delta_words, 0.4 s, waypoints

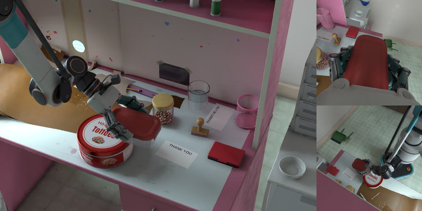R -91 1119 1126, 72 61 -33, -41 0 -91, 97. Camera 1289, -1 68 74, 100 2 0

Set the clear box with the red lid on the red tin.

R left 78 down 12 away 46 tipleft 1 close 14
